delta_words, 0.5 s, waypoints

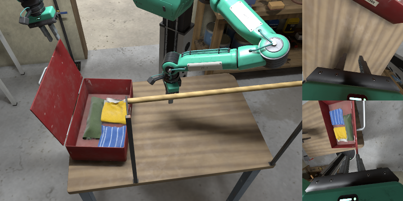R -401 663 890, 22 98 0, -98 22 -3, 22. L 81 925 791, 0 100 -1, -21 1 98, 39. Base. Camera 1091, 0 77 64, 100 0 0

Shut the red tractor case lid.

R left 56 down 21 near 66 tipaway 1 cw 3 tipright 15 L right 13 down 3 away 5 ccw 1 B500500500
